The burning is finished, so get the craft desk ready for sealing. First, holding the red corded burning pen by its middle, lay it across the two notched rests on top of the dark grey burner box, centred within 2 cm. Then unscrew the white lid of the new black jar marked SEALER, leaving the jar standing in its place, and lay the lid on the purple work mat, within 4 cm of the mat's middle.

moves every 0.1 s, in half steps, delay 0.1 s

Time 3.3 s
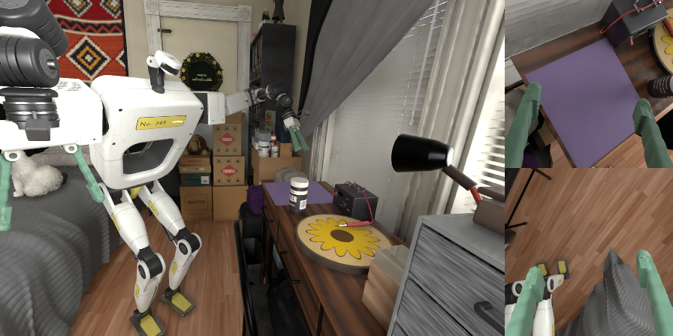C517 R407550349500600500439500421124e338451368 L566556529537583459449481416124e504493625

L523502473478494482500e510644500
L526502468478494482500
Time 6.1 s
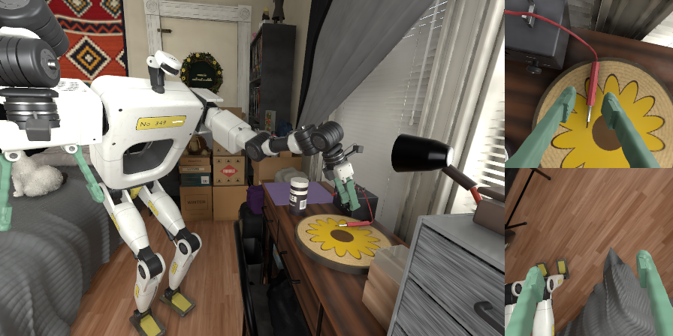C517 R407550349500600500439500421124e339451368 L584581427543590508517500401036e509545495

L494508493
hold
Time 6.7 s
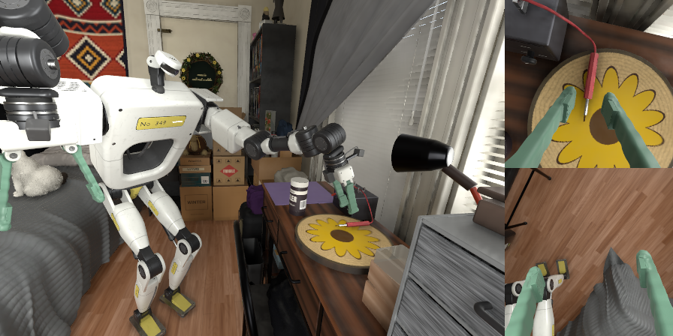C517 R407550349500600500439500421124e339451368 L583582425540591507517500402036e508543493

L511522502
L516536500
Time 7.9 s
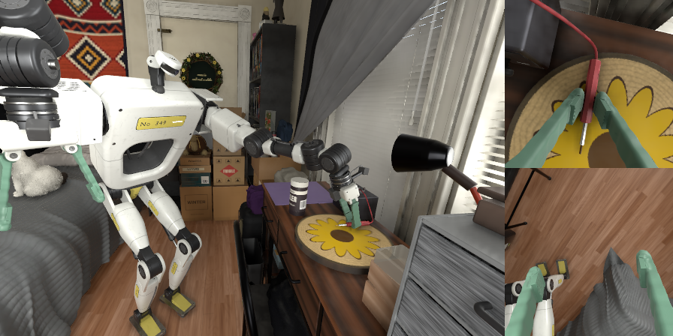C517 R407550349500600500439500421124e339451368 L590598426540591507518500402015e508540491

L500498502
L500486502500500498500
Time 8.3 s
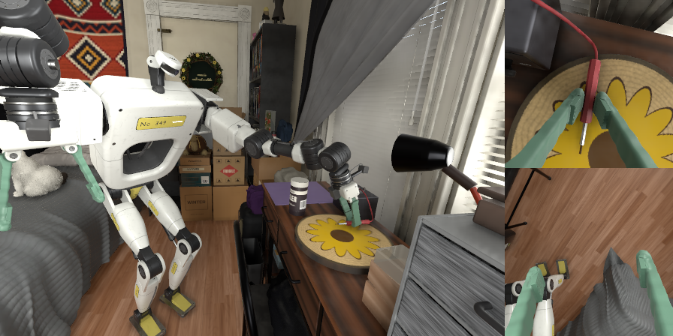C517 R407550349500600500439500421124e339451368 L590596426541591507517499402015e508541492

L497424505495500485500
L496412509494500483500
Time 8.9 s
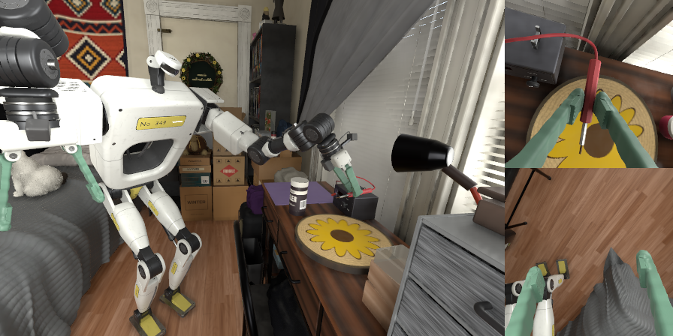C517 R407550349500600500439500421124e339451368 L588568429559581498516486402015e512551502

L484404528485494479500
L481406537481492480500
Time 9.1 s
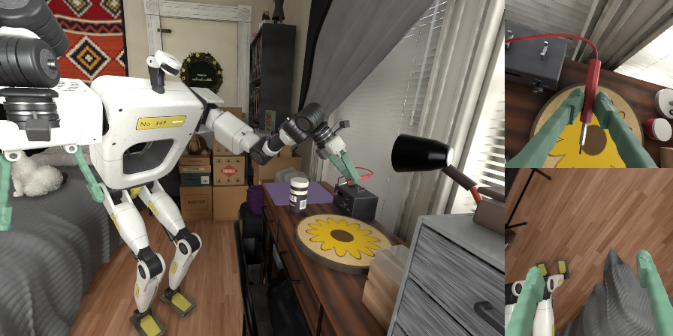C517 R407550349500600500439500421124e339451368 L586557432565576495516480403015e514552506

L481408543479490478500
L478416550474486477500
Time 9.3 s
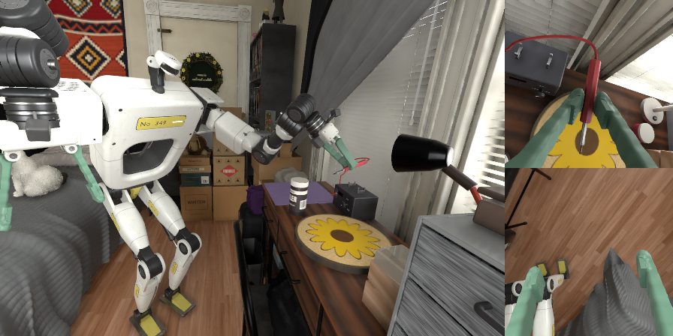C517 R407550349500600500439500421124e339451368 L583544438573568490517468407015e518553513

L476420557469482478500e525502556
L474430567459478482500e524504564
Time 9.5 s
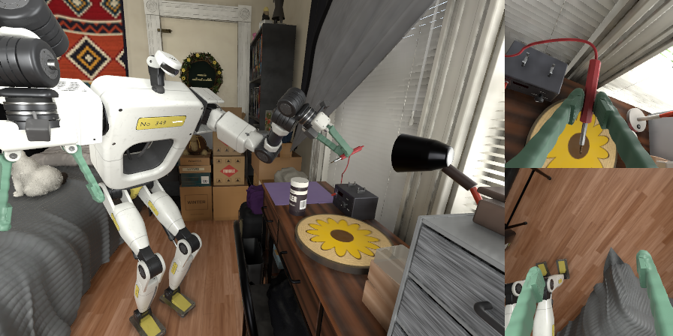C517 R407550349500600500439500421124e339451368 L580535444579560488520456412015e521553520

L476440575451474484500
L482464584442468488500
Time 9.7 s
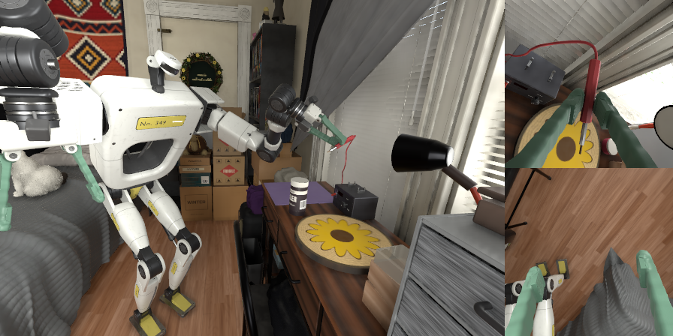C517 R407550349500600500439500421124e339451368 L577530450583554485523444421015e523554524

L491488588433462494500
L506518585433458500500
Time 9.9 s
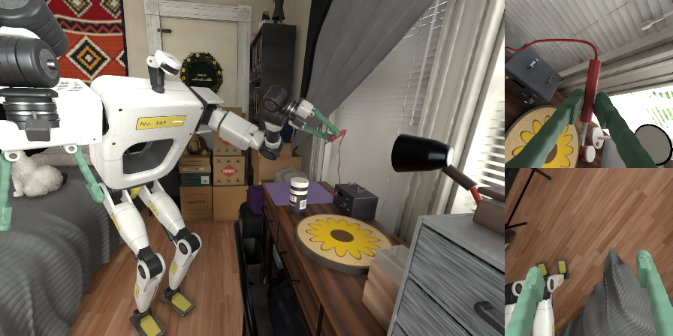C517 R407550349500600500439500421124e339451368 L575527461588546484531422445015e527553540

L523544575436456508500
L537564555448456514500
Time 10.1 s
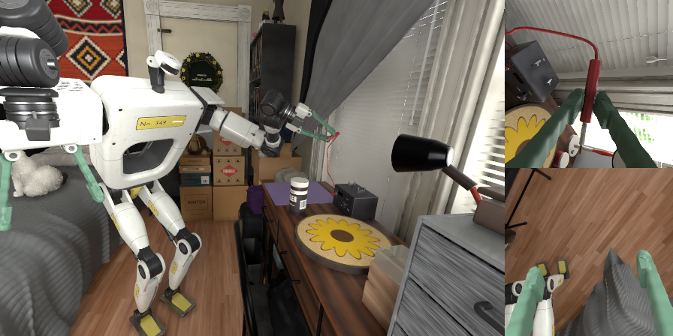C517 R407550349500600500439500421124e338451368 L576530468589544487537414465015e528553545

L549576536461456517500
L555582517476458520500
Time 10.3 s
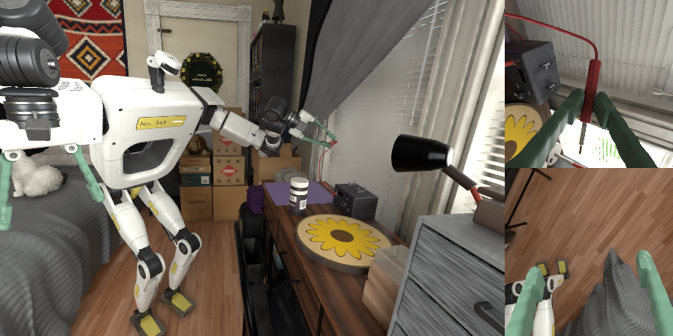C517 R407550350500600500439500421124e338451368 L581537473588547493546412488015e528554552

L556580502489462523500
L553572490501466524500
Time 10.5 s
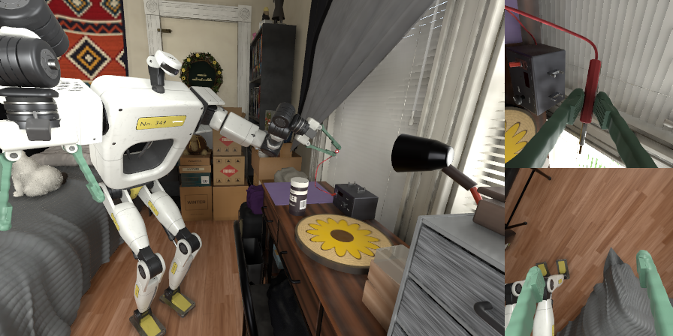C517 R407550349500600500439500421124e339451368 L587547475584554503554416503015e528554552

L550562483509470525500
L541552481513476524500
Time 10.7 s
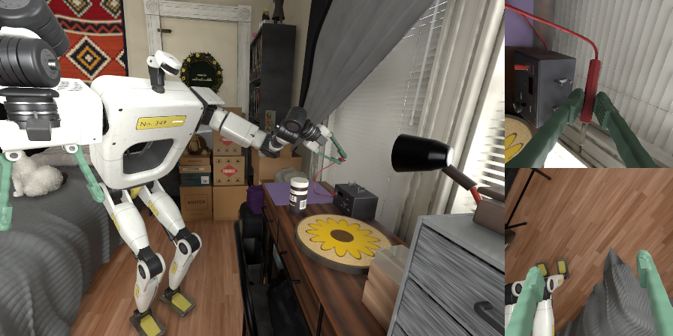C517 R407550349500600500439500421124e339451368 L593554474577562514561421509015e527554544

L534546478517480523500
L530536479519482520500
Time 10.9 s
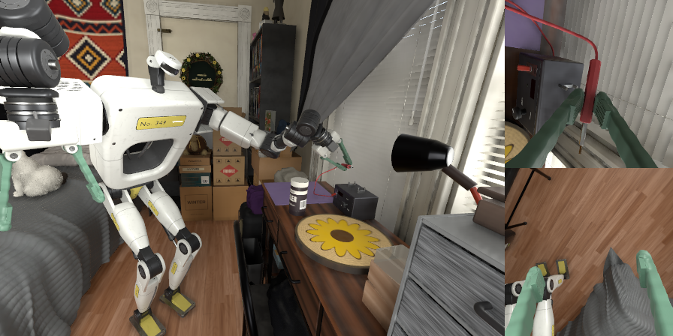C517 R407550349500600500439500421124e339451368 L597560472570567525567427511015e527552535

L526530478520486518500
L520524479520490518500
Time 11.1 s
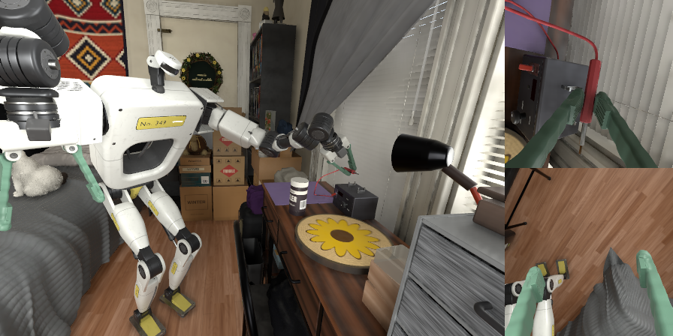C517 R407550349500600500439500421124e339451368 L601564470562570535572431511015e526548525

L515518482518490517500
L511514485513492513500
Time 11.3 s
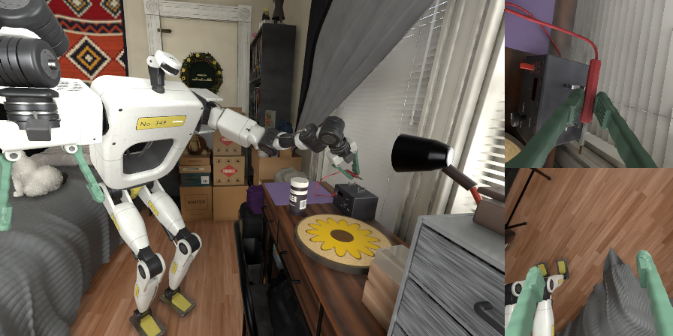C517 R407550349500600500439500421124e339451368 L603567467554572545577437509015e522540512

L508510488510496510500
L506506490508498508500
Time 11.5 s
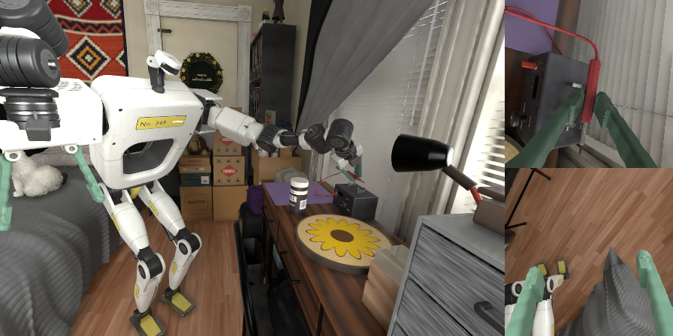C517 R407550349500600500439500421124e339451368 L604569467550572548579439509015e521538508

L505504493505500505500
L501502496502500502500
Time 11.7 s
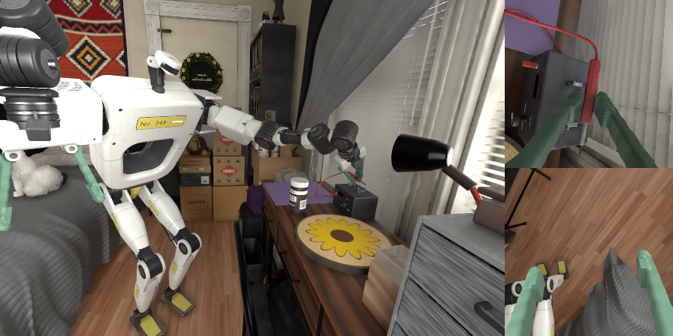C517 R407550349500600500439500421124e339451368 L605569466548572551580441508015e519534502

hold
hold
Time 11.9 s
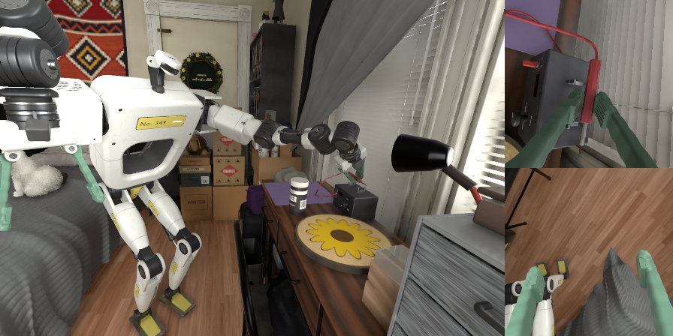C517 R407550349500600500439500421124e339451368 L605569465548571551580441508015e518532501

L500504500
L500510500
L500516500
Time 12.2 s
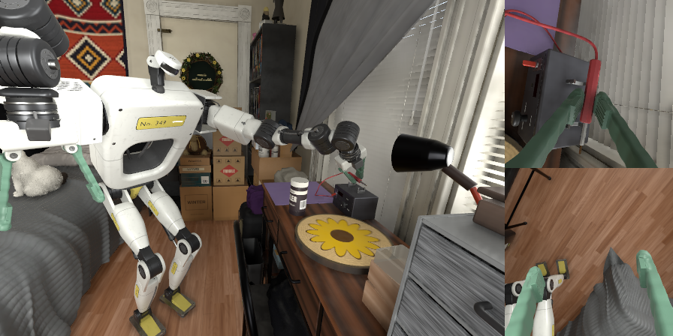C517 R407550349500600500439500421124e339451368 L605570466547571551580441508015e518533501

L502520500
L502522500
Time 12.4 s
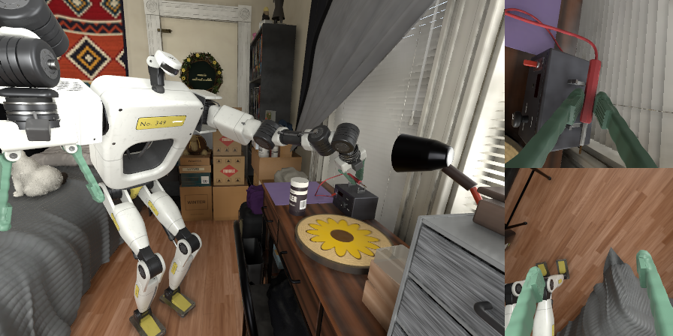C517 R407550349500600500439500421124e339451368 L605572466547571551580441508015e517533500

L500522498
L500516500
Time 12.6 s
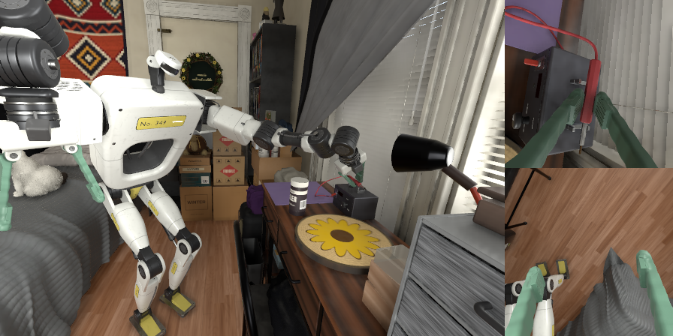C517 R407550349500600500439500421124e339451368 L605574466547571551580441508015e517534500

L500510500
L500504500500500502500
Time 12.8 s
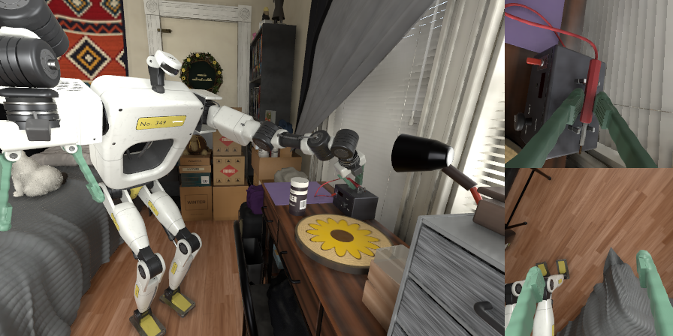C517 R407550349500600500439500421124e339451368 L605576465547571551580441508015e517535500

L500502500500500502511
hold
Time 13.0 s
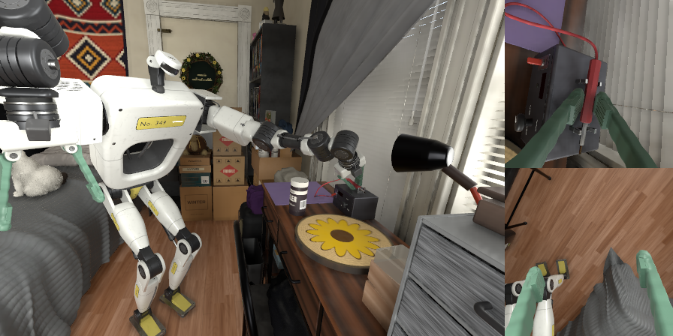C517 R407550349500600500439500421124e339451368 L605576465547572552581442507015e516534499

L500500500
hold
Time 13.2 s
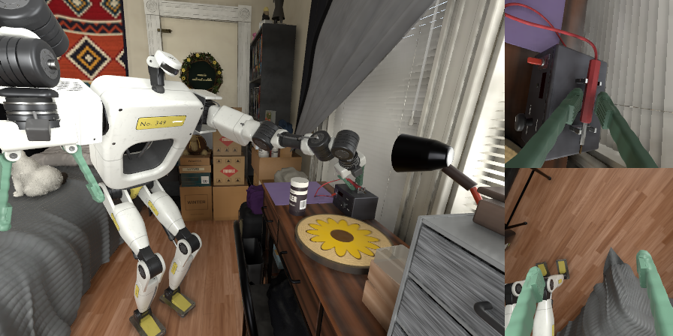C517 R407550349500600500439500421124e339451368 L605576465547572552581442507023e516534499

hold
hold
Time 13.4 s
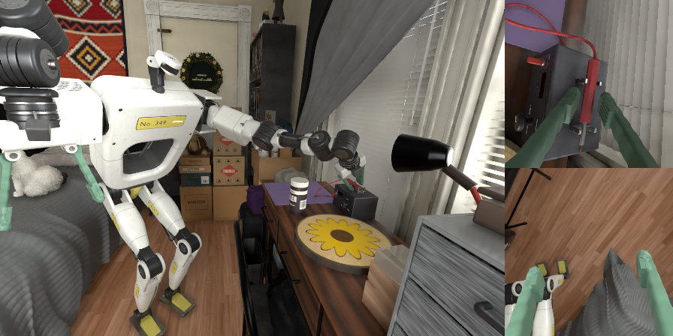C517 R407550349500600500439500421124e339451368 L605576465547572552581442507026e516534499

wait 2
L497486486502506500500
L496472470502516502500
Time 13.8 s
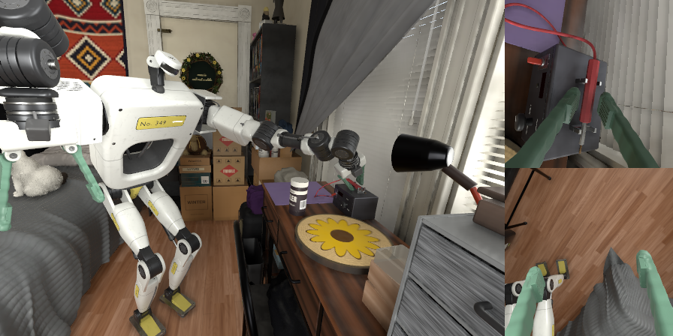C517 R407550349500600500439500421124e339451368 L605576465547572551581442507026e516534499

L500466443507538503500
L506468423513558505540
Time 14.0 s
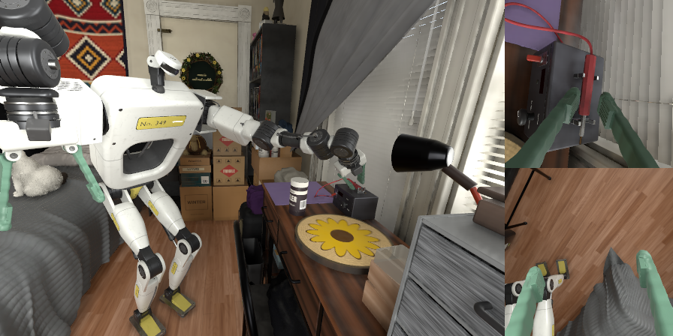C517 R407550349500600500439500421124e339451368 L604573462550571550581442502026e516534499

L510476414520572506540
L514480413526578505540
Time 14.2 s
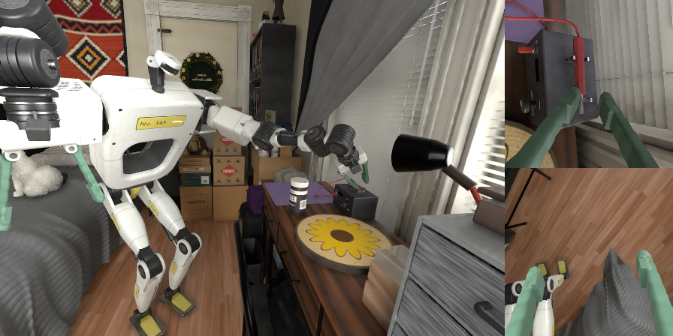C517 R407550349500600500439500421124e339451368 L605570454558570541581444482026e517534499

L513486417533580503540
L511486422539580500540
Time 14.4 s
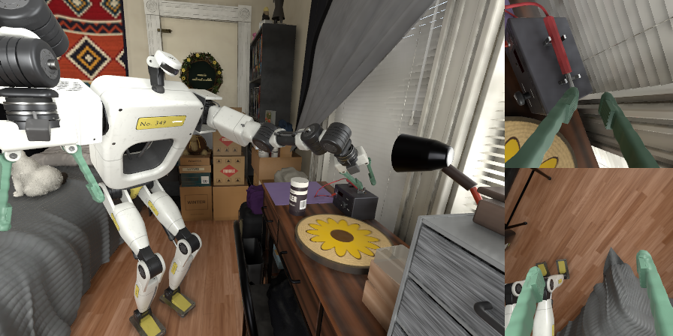C517 R407550349500600500439500421124e339451368 L607567442569567527568450447041e517536501

L509488428545580498540
R500500502500500498500 L506488435548578496532e514490515
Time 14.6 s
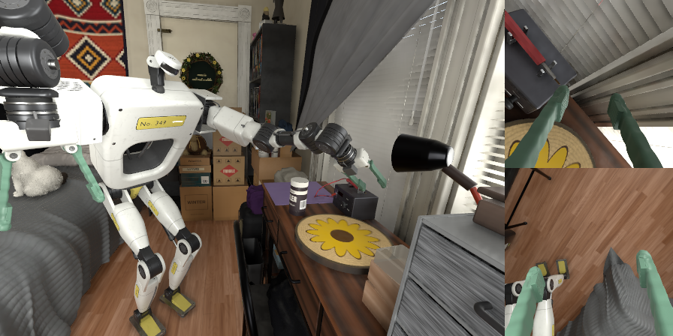C517 R407550349500600500439500421124e339451368 L608566436575564518554458427062e517537501

R505500505502496491500 L502488442552574493500
R511502512504490483500 L499486447555572490500
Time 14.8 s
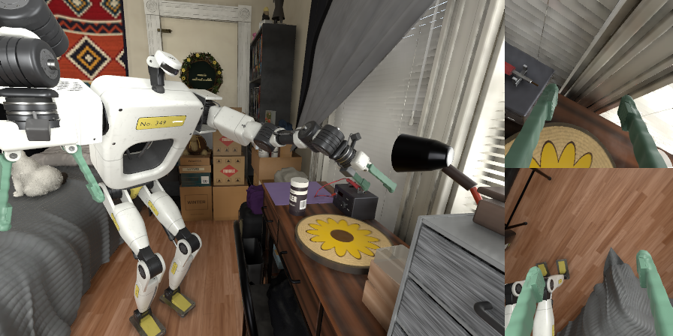C517 R407550350500600500439500421124e338451368 L608565428579560507528473408090e519536503

R514504519506484470500 L496484452559570489500
R522504528507480457500 L493484459561568487500
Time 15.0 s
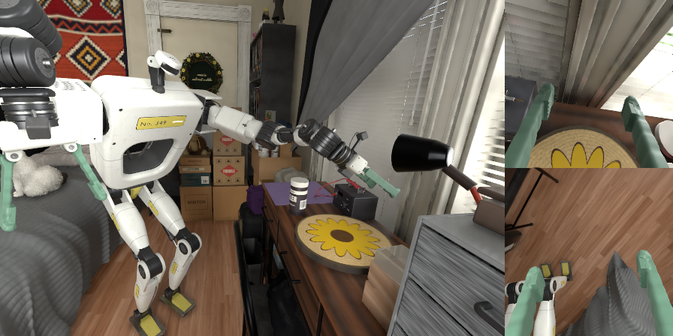C517 R409550351506600502442505418124e333453367 L608563422582557497501493400094e520533504

R528504533508478453500 L488484466559564487500
R530504534506478452500e404606484 L488488474559560487500
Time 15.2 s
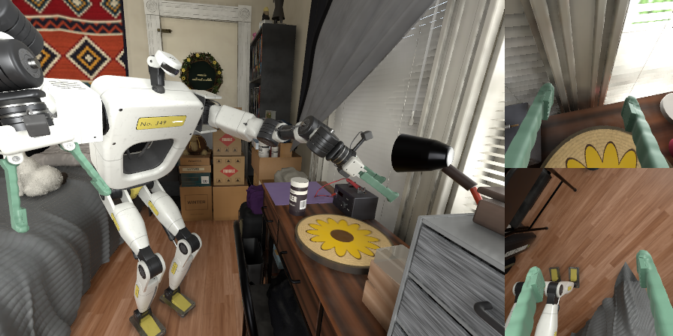C517 R411551354521598505450516415124e322461364 L607562417583554488476517405094e522531505

R534504533502478454500 L489488478556556486500
R534506533501480459500 L486488485552552486500e513462513
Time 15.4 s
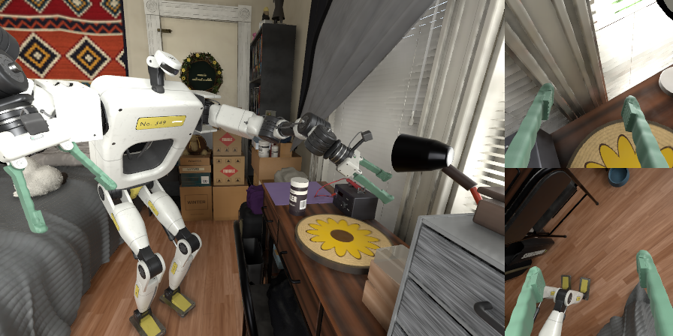C517 R414551357538592510461526411124e311473362 L606560414583553481456540419094e523527507

R534506532500484461500 L485488487550548487500
R534506532498486464500 L484488491548546487500
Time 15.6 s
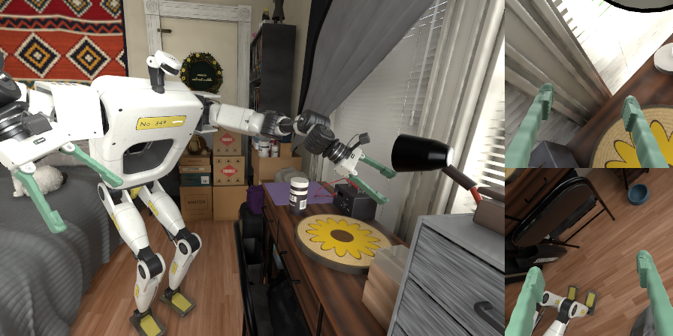C517 R418552361551585514473531409124e304486361 L604559413581553476445557439094e525523509

R536506533499486466500 L484490493548546485500
R545508539496486462500e495654497 L483490496552548485500
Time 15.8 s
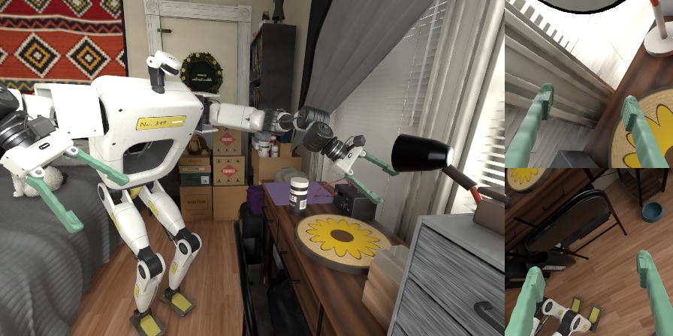C517 R423553366564575517485534407124e299509359 L602557411579553470439573468094e526518511

R557512547492484455500e500658510 L475490499560554483500
R567516555491484451500e503642522 L470486503565562480500
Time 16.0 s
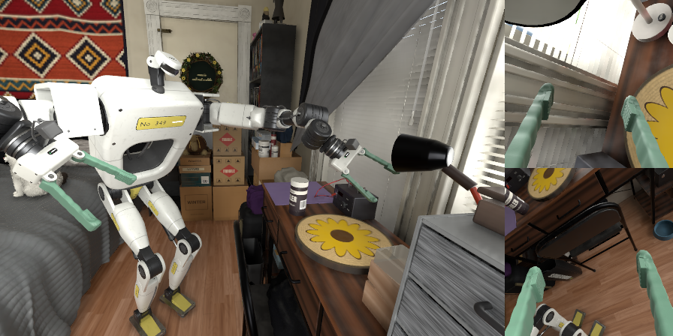C517 R427553369571567519493534406124e299518359 L601557411577554468440579488094e527516512

R577518563490486453500e515620521 L467488509567564479500
R584520566487490460500e534606513 L468488513565564480500
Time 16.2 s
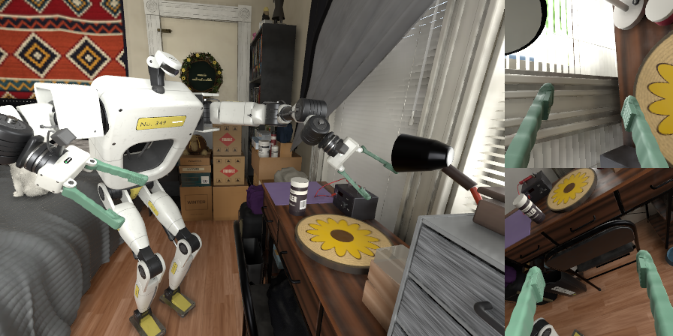C517 R434555375581554522505531405124e300533361 L597555411574557464448582522094e528511514

R585522561488492466500e554610513 L467492516562564482500
R585522559490494472500 L467492519560564483500
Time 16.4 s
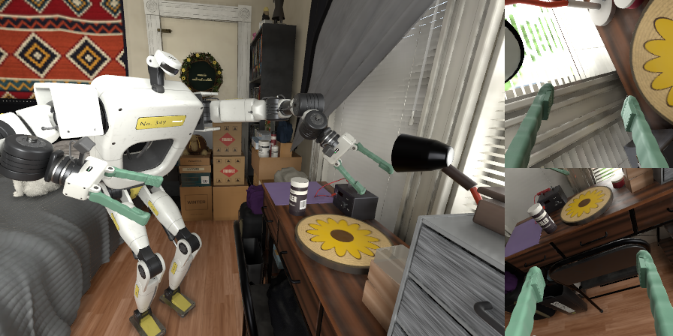C517 R443557382588542523514525404124e303545362 L593554413570560461464577553094e529505517

R587524563489496480500 L464490522561568480500
R591526568488496484500 L459494527561572480500
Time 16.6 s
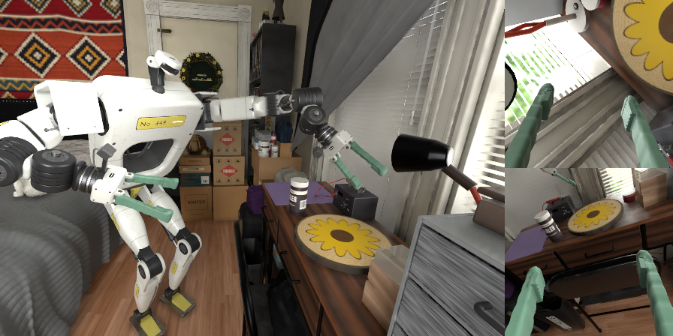C517 R455560391592531524519518403124e316563365 L589553415563566458491559580094e530498521

R593528570489496488500 L460496531559574481500
R595528569490498494500 L459498536559576481500
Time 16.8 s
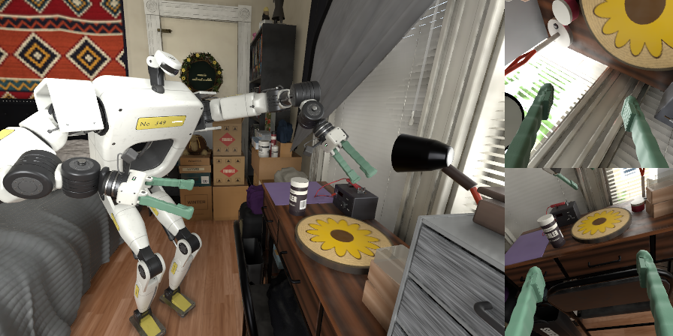C517 R463562396593528524521513403124e322569366 L585552418558570458512544589094e530496523

R595530567491498498500 L457500538558578483500e494452520
R593530568492498502500 L457502538554580484500e492450518
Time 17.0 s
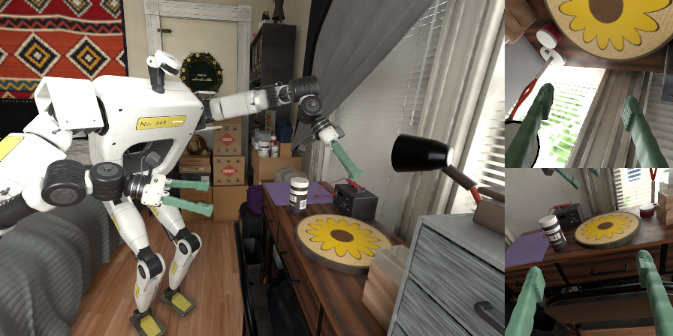C517 R476566406594526524523508403124e341582372 L579552423549576459547516587094e529488527

R593530570493498504500 L458502540552580485500e492460520
R594530572493498506476 L456504544550582487500e493468514
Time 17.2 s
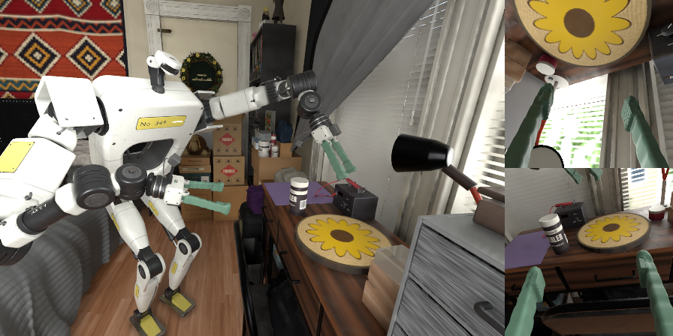C517 R484568412593526525524506403124e348585375 L576552426544580460567501575094e529486528

R594530572493498508500 L455508547549584489500e492470510
R592528572494500510500 L455512549545588490500e492470508
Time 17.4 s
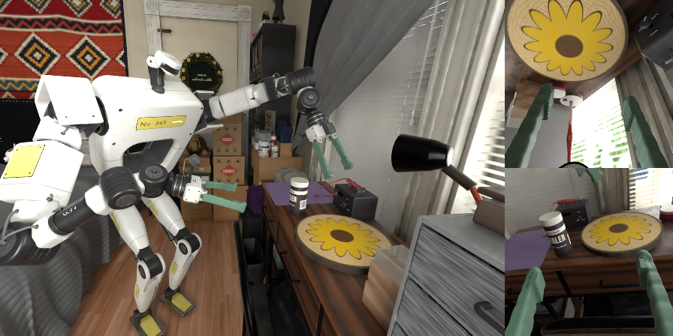C517 R494571420593528525525504403124e361589380 L571553431537585463586485549094e528482530

R590528574494500510500 L455512549543588493500e489470506
R589528577494498510500 L456514551540588495500e488470501
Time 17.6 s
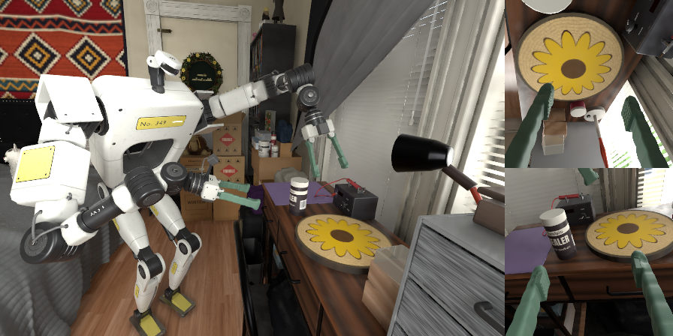C517 R507574430591532524525502403101e379591388 L565554437527591469596474506094e527477532

R587526577494498511500 L456518551538590496500
R582524576496498509500 L458520550536592498500
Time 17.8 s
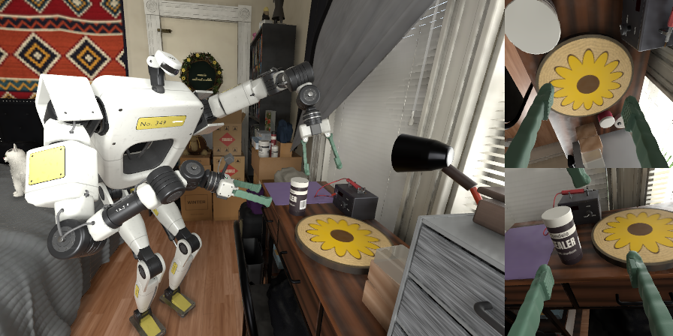C517 R516577439590536525526501404100e389590395 L560556443519595475592474470094e526474532

R575520570497498507500 L460522552535594501500
R562518558497498507500 L460524552531590503500
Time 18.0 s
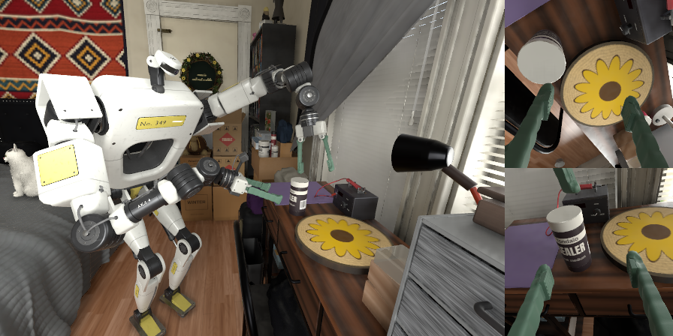C517 R523578446589538525527501404100e394590398 L556558447514597481580477444094e525473532

R546514541 L463522547528582506500
R528510527498500502500 L470522541522572507500
